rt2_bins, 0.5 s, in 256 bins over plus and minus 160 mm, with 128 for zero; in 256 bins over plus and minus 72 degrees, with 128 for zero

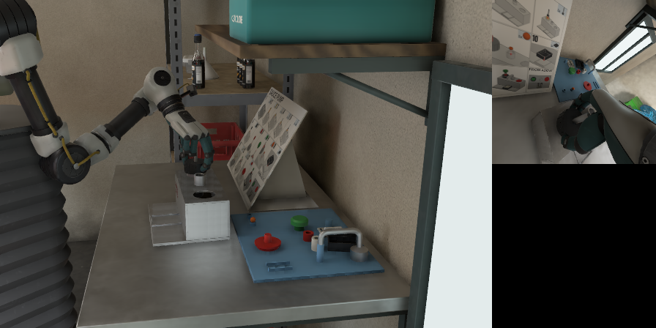R 395 -332 131, 0 0 -100, 7 -100 0, 51, tips 15 14 125, 24 79 126, 6 80 126, -10 43 56, -22 42 51. Base. Camera -487 -1278 517, 72 63 -29, 66 -75 0

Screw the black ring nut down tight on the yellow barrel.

0 128 127 128 129 128 196 81 128 121 128 128 137 128 128 137 128 128 127 132 128 126 132 128 128 128
